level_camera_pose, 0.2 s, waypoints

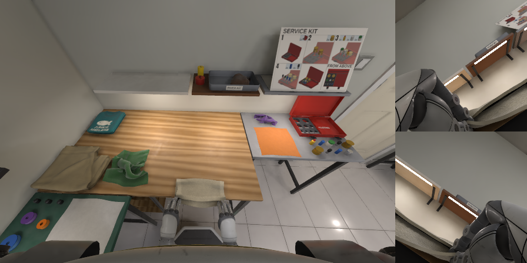R 114 729 169, -2 46 89, -1 -89 46, 0, tips 17 42 135, 25 52 135, 5 52 136, -11 51 131. L -100 729 182, 7 46 88, -4 89 -46, 0, tips 17 -41 135, 25 -51 135, 7 -54 137, -11 -51 132. Base. Head 0 48. Camera 737, 0 74 67, 100 0 0
R528682292498546589499411546000t500500500i500500500m500500500r500500500 L475682295507546588496589454000t500500500i500500500m500500500r500500500 B500500500 E500500

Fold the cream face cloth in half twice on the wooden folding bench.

R529679293498550587499413550000t506545474i493477488m500486492 L475679297507549587496587451000t506455474i493523487m498517490
